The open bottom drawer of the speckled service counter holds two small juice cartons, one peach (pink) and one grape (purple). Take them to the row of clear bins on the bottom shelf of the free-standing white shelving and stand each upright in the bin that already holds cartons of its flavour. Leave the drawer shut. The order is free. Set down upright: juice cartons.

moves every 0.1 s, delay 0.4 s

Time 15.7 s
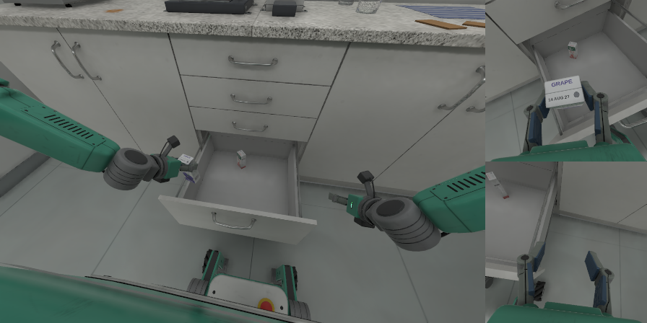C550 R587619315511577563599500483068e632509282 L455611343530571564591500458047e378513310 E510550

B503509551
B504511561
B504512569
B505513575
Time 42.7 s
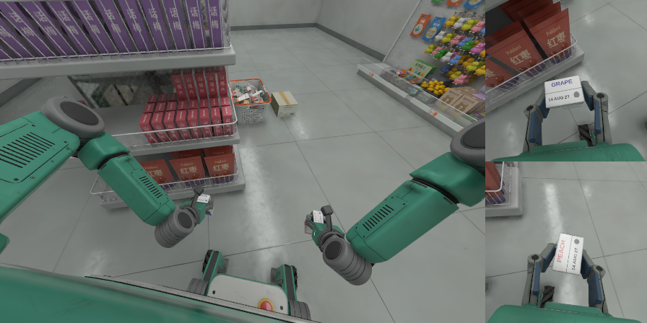C550 R570646307512571570599500483036e613546297 L466646325512571570599500483047e405556325 E510550

B506486509
B508480513
B510476516
B512472519
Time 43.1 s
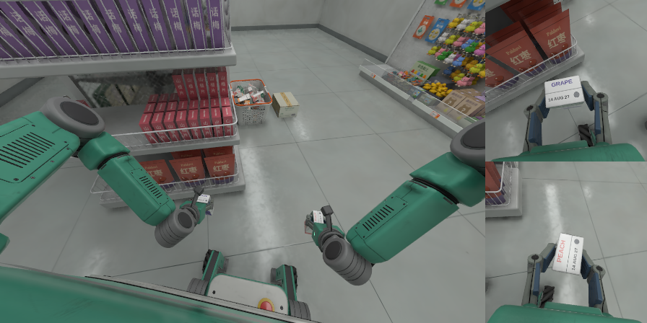C550 R571646307512571570599500483036e614546298 L466647325512571570599500483047e406556326 E510550

B515467521
B517463524
B519459527
B520455530
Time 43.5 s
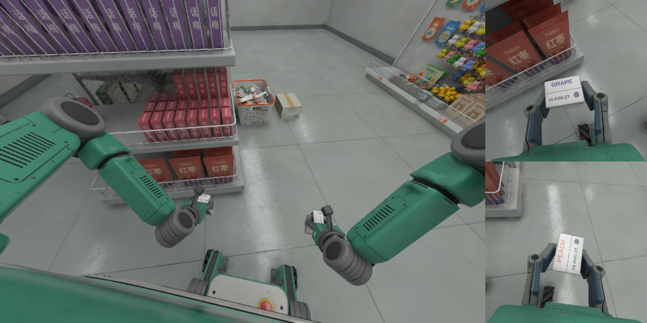C550 R571646307512571570599500483036e614546298 L467647325512571570599500483047e406556326 E510550

B522451533
B524448535
B526445537
B527441539
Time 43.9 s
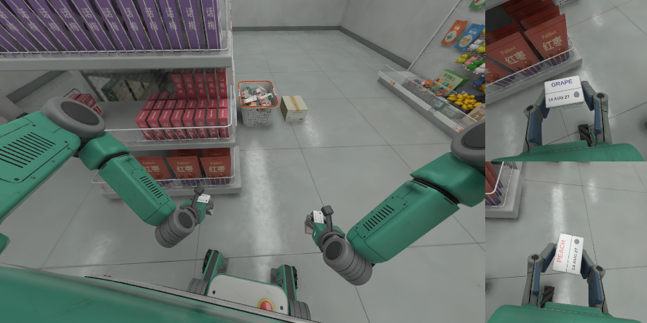C550 R571646307512571570599500483036e613546296 L467647325512571570599500483047e405556326 E510550

B528438541
B529436543
B531435544
B532433545
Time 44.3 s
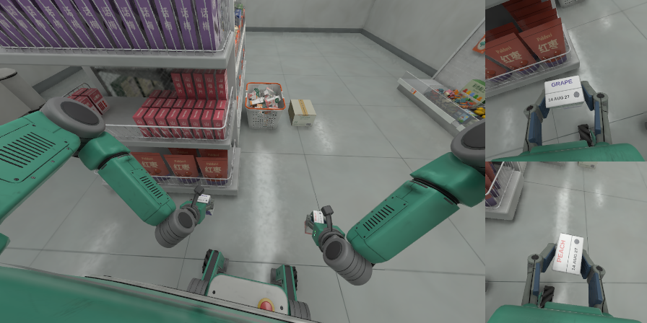C550 R571646307512571570599500483036e614546298 L467647325512571570599500483047e406556326 E510550

B533431546
B533430547
B533429548
B533429548
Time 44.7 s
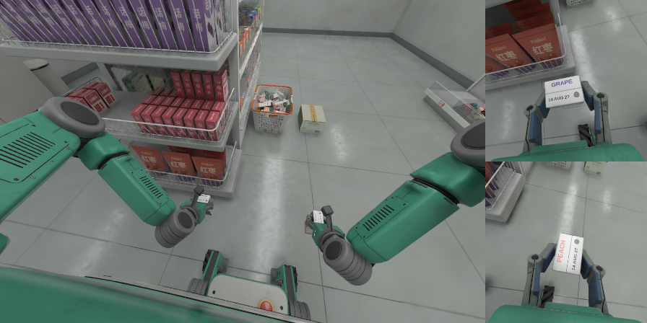C550 R571646307512571570599500483036e614546298 L467647325512571570599500483047e406556326 E510550

B533429547
B533429547
B533430547
B533431547
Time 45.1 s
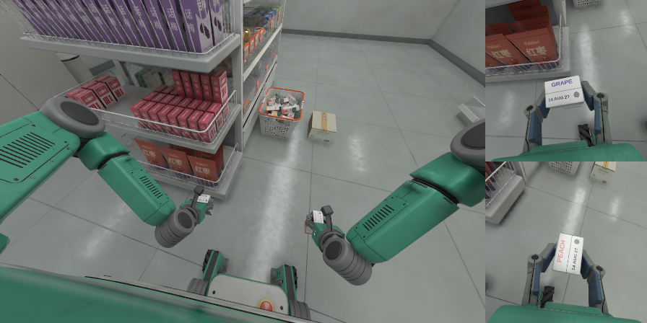C550 R571646307512571570599500483036e611546295 L466647325512571570599500483047e403556326 E510550

B532432546
B531434544
B530436543
B529438541
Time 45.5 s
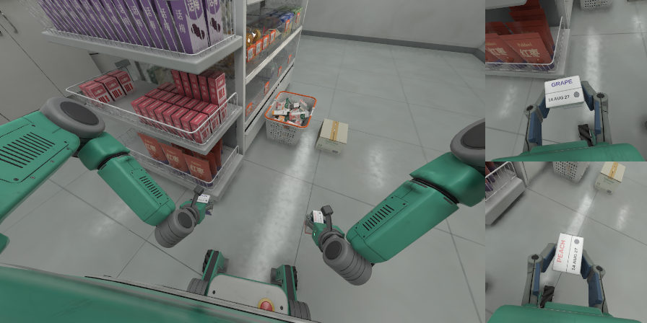C550 R570646307512571570599500483036e613546298 L466646325512571570599500483047e405556326 E510550

B527441540
B526443538
B525446536
B523450533
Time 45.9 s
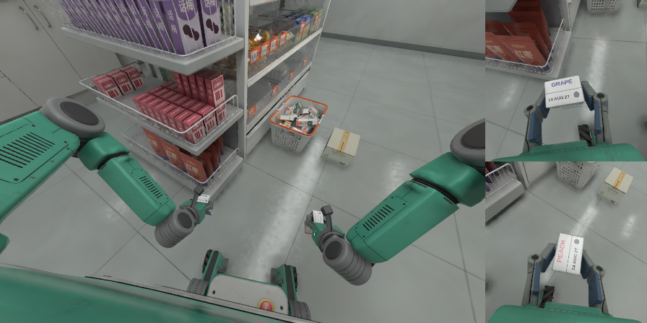C550 R570646307512571570599500483036e611546295 L466646325512571570599500483047e403556326 E510550

B521454531
B519458528
B517462526
B515466523
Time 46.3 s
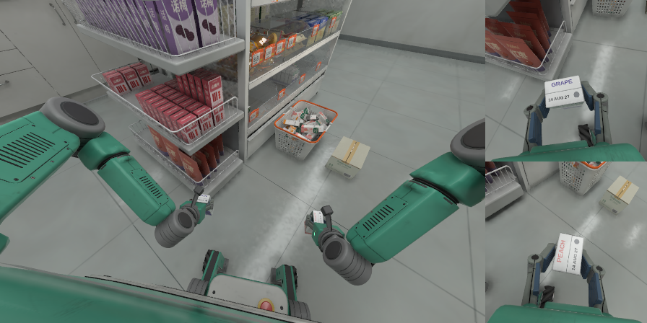C550 R570647307512571570599500483036e613546298 L466646325512571570599500483047e405556325 E510550

B513470520
B511475516
B509480513
B506485510
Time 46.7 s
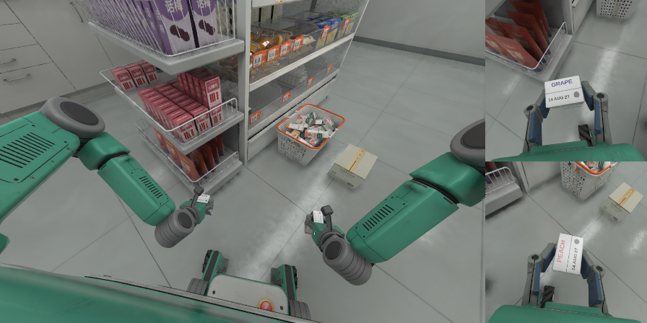C550 R570646307512571570599500483036e613546298 L466646325512571570599500483047e405556326 E510550

B504489507
hold
hold
hold
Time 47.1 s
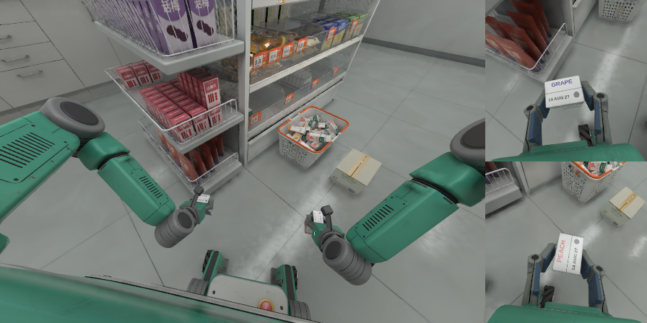C550 R570647307512571570599500483036e613546298 L466646325512571570599500483047e404556325 E510550

hold
hold
hold
hold
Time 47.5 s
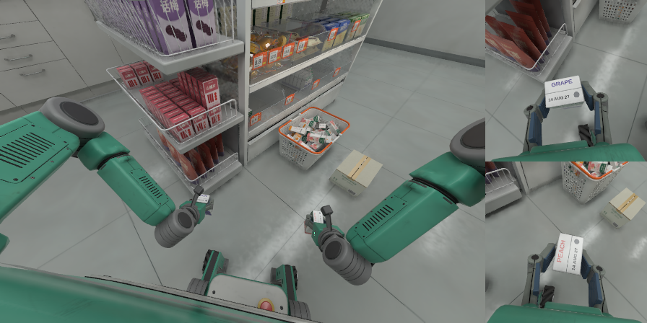C550 R570646307512571570599500483036e613546298 L466647325512571570599500483047e405556326 E510550

B502496504
B505489512
B509481520
B513474528
B516467535
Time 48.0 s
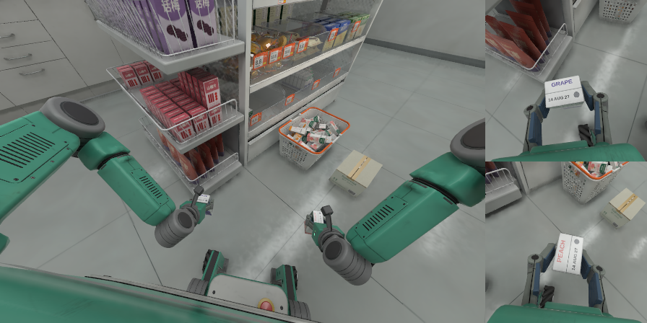C550 R571646307512571570599500483036e614546298 L466647325512571570599500483047e405556325 E510550

B520461543
B523455549
B526450555
B529446560
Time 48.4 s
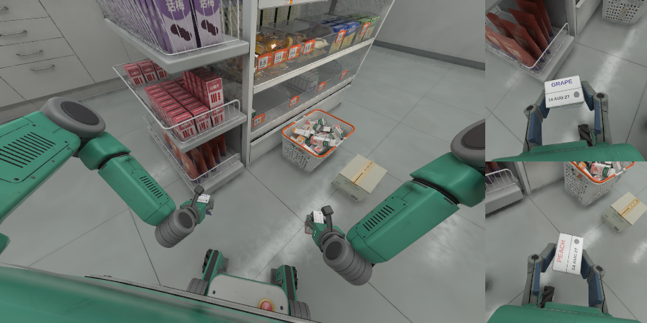C550 R571646307512571570599500483036e615546298 L467647325512571570599500483047e407556326 E510550

B531442565
B533439568
B534437570
B536435572
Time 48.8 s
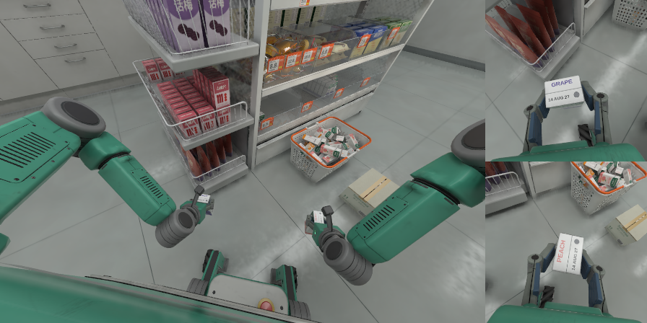C550 R571646307512571570599500483036e615546298 L467647325512571570599500483047e406556326 E510550

B536434573
B535434573
B535436572
B534438569
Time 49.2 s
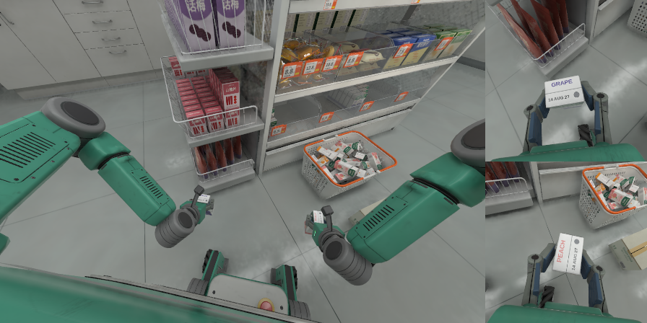C550 R571646307512571570599500483036e616546302 L466647325512571570599500483047e407556324 E510550

B532441566
B529444562
B527448557
B525452552
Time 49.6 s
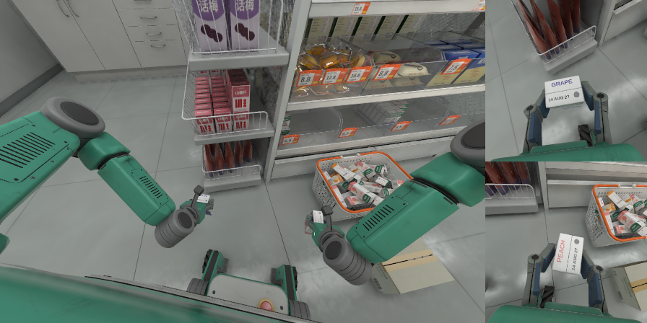C550 R570646307512571570599500483036e615546302 L466646325512571570599500483047e406556324 E510550

B522458546
B518464540
B514471532
B511478524
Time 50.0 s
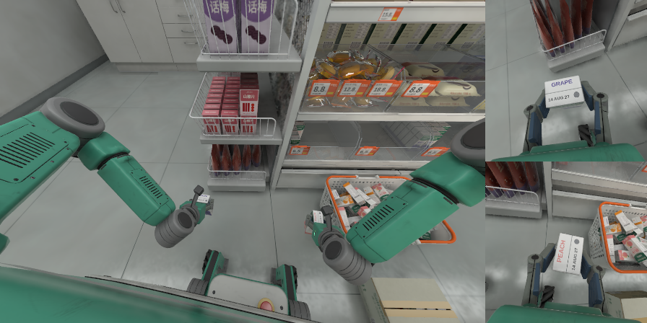C550 R570646307512571570599500483036e613546298 L466646325512571570599500483047e405556326 E510550

B508485516
B504492508
hold
hold
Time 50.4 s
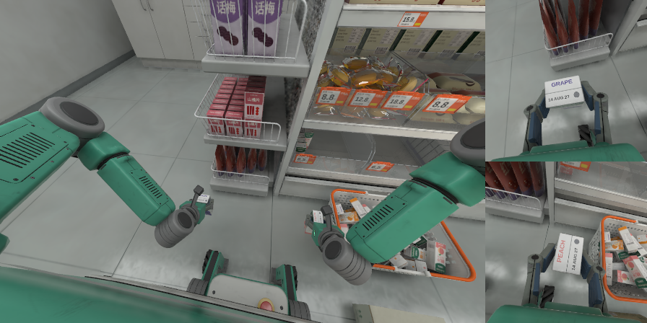C550 R570647307512571570599500483036e613546299 L465646325512571570599500483047e404556325 E510550

hold
hold
hold
R512486515504500499500
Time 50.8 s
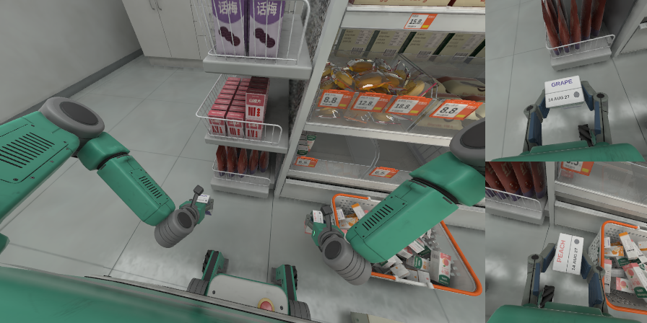C550 R570646307512571570599500483036e612546298 L466646325512571570599500483047e404556326 E510550

R525474531508500499500
R532467539509500498500
R532468538509501498500
R531467538510501498500e519471487
